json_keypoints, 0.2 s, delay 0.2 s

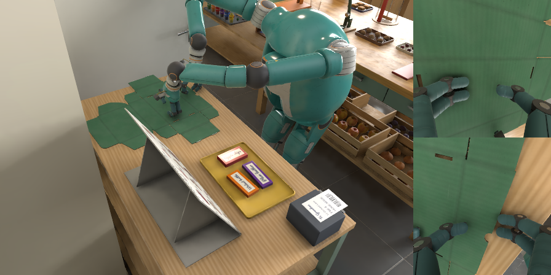R 443 -204 7, 22 9 -97, -87 -43 -24, 45, tips 0 -31 130, 12 32 131, -12 30 131. L 590 -134 12, 6 -35 -93, 12 -93 36, 42, tips 0 31 130, 12 -28 130, -12 -28 130. Base. Camera 1040 992 888, -38 -66 -65, -87 48 2
{"right": {"points": [416.9, -214.6, 123.5, 471.6, -190.2, 14.6, 414.8, -217.9, -0.8], "thumb": [0.0, -31.1, 129.6], "index": [11.5, 32.2, 130.7], "middle": [-11.5, 29.8, 130.6]}, "left": {"points": [582.7, -91.6, 124.3, 593.3, -162.3, 23.1, 586.0, -105.1, 1.1], "thumb": [0.0, 30.9, 129.7], "index": [11.5, -28.2, 130.0], "middle": [-11.5, -27.6, 129.9]}, "base": [0.0, 0.0, 0.000]}

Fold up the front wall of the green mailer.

{"right": {"points": [416.3, -191.3, 124.0, 481.7, -196.8, 18.6, 424.2, -219.5, 3.3], "thumb": [0.0, -30.4, 129.1], "index": [11.5, 27.8, 130.5], "middle": [-11.5, 30.0, 130.8]}, "left": {"points": [583.8, -90.6, 110.6, 594.0, -165.0, 11.4, 586.2, -104.5, -13.0], "thumb": [0.0, 30.7, 129.9], "index": [11.5, -32.1, 131.8], "middle": [-11.5, -33.4, 132.8]}, "base": [0.0, 0.1, 0.000]}
